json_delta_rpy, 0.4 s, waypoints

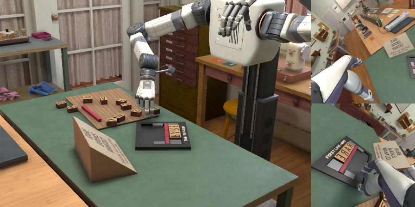R 470 -101 66, 0 -1 -100, 65 76 -1, 22, tips 15 29 124, 23 66 125, 6 66 125, -10 40 66, -22 39 59. L 478 347 500, 0 0 -100, -100 0 0, 96, tips 15 12 123, 21 -106 124, 4 -106 125, -13 -107 122, -28 -104 102. Base. Camera 1409 1172 744, -56 -74 -37, -80 60 1

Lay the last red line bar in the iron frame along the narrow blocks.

{"right": {"position": {"x": 76.3, "y": -123.1, "z": 5.0}, "rotation": {"roll": 0.2, "pitch": 0.1, "yaw": -26.8}, "grip": 0.21, "thumb": {"thumb_x": 0.2, "thumb_y": -0.7, "thumb_z": 0.7}, "index": {"index_x": 0.5, "index_y": 0.0, "index_z": 0.6}, "middle": {"middle_x": 0.0, "middle_y": -0.4, "middle_z": 0.3}, "ring": {"ring_x": 0.3, "ring_y": 0.0, "ring_z": 0.5}, "little": {"little_x": 0.0, "little_y": -0.1, "little_z": 1.0}}, "left": {"position": {"x": -0.3, "y": -0.6, "z": 0.5}, "rotation": {"roll": 0.1, "pitch": -0.1, "yaw": 0.0}}, "base": {"forward": 0.0, "left": 0.1, "turn_left": 0.0}}
